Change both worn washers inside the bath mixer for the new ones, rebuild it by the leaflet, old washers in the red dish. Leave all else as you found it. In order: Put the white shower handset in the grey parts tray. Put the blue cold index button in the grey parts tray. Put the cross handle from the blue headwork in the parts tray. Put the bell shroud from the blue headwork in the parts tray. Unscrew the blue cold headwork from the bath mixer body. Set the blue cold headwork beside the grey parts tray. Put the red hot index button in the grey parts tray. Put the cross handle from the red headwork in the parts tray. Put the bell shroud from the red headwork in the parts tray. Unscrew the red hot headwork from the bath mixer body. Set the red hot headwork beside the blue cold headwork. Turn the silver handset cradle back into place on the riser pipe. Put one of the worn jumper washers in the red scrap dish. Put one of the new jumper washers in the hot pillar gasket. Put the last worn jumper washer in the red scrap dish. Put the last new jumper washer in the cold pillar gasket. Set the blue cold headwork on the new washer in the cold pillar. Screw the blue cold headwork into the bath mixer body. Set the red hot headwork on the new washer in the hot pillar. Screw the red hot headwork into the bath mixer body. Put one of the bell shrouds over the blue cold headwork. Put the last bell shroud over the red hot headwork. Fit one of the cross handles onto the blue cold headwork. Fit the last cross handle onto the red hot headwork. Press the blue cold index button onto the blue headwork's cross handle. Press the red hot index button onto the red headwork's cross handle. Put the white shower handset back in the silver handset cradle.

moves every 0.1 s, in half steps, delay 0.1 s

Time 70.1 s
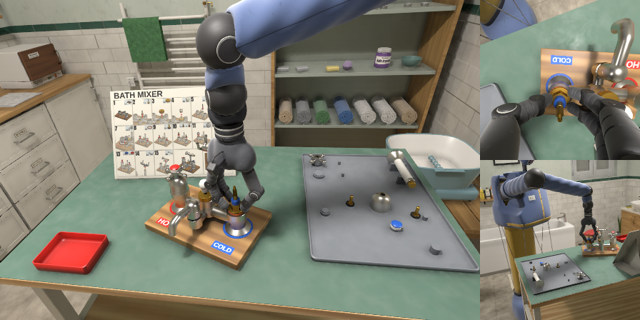C532 R487609376500600500413500550025t500475677i515523679m485523678e588487390

Rt500507497i500494498
Rt500507498i500495499m500495499
Rt500508498i500495499
Rt500509498i500494499m500495499
R498498499500494500500t500509497i500494498m500494499e497488498
R498498499500476500500t500510497i500493498e492476494
R498498499500452500500t500511496i500492497m500493498
R498498499501426498500e493480495
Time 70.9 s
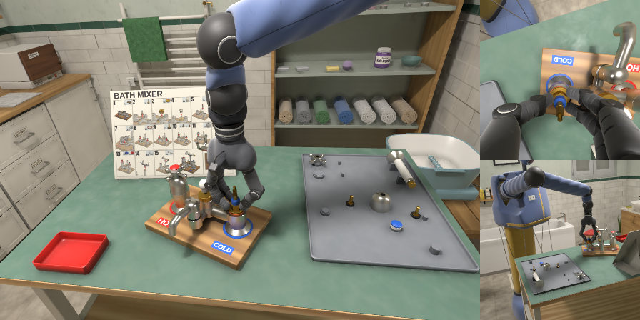C532 R487609376500600500411500546020t500477676i515520678m485520677e588484389

R498498499501408498500t500513495i500491497m500492497
R497498498501402498500e490474493
R498498499500400500500t500514495i500490497m500491497
R498498499501400498500e489474492
R498498499501400498500
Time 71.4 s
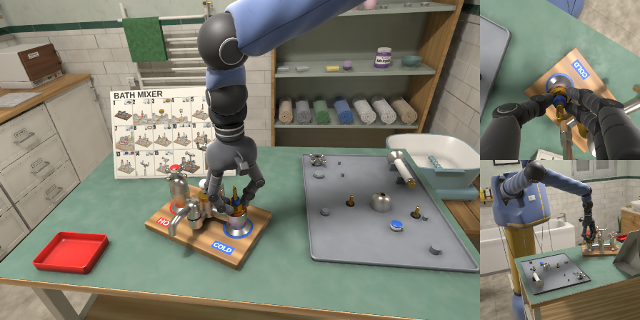C532 R487609376500600500407500463020t500478676i515520678m485520678e586478388

R497498498501400498500e485472490
R497498498501400498500
R497498498503402499500e484470489
R497498498503402499500
R497498498503400499500e482470487
